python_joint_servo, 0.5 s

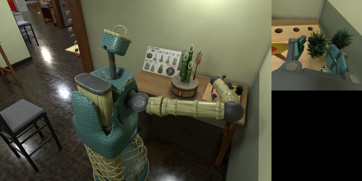R joints 130 73 40 108 42 51 78, 822 -592 117, 76 -31 -57, -38 -93 0, 74. Torso joints 501. Base. Camera -629 -738 1020, 62 51 -59, 61 -79 -3
arm.servo_j([2.272, 1.281, 0.702, 1.879, 0.726, 0.882, 1.363])
arm.gripper.move(0.074)
torso.move(0.501)
base.move(0.000, 0.000, 0.000)

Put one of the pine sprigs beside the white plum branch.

arm.servo_j([2.263, 1.274, 0.702, 1.869, 0.723, 0.872, 1.369])
arm.gripper.move(0.048)
